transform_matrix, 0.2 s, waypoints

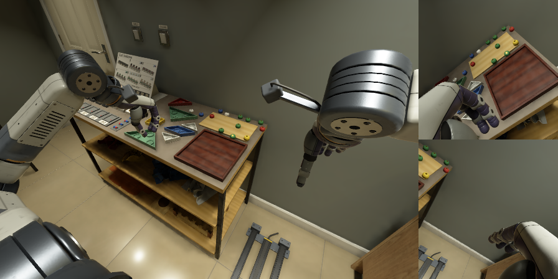R 466 5 335, 0 0 -100, 100 -9 0, 96, tips 15 -12 123, 21 106 124, 4 106 125, -13 107 122, -28 104 102. L 409 431 298, 0 0 -100, -100 0 0, 15, tips 15 -32 124, 24 -62 125, 6 -63 125, -10 -40 66, -21 -39 59. Base. Camera 119 45 616, 67 40 -62, 51 -86 0
right matrix: 0.087 0.996 0.002 0.466 0.996 -0.087 0.000 0.005 0.000 0.002 -1.000 0.335; gripper: 0.096; thumb: 0.015 -0.012 0.123; index: 0.021 0.106 0.124; middle: 0.004 0.106 0.125; ring: -0.013 0.107 0.122; little: -0.028 0.104 0.102
left matrix: 0.000 -1.000 0.004 0.409 -1.000 0.000 -0.001 0.431 0.001 -0.004 -1.000 0.298; gripper: 0.015; thumb: 0.015 -0.032 0.124; index: 0.024 -0.062 0.125; middle: 0.006 -0.063 0.125; ring: -0.010 -0.040 0.066; little: -0.021 -0.039 0.059
base: 0.000 0.000 0.000

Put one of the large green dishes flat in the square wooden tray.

right matrix: 0.087 0.996 -0.002 0.469 0.996 -0.087 0.000 0.005 0.000 -0.002 -1.000 0.335
left matrix: -0.001 -1.000 0.000 0.413 -1.000 0.001 0.000 0.430 0.000 0.000 -1.000 0.296; thumb: 0.015 -0.031 0.124
base: 0.074 -0.001 0.001
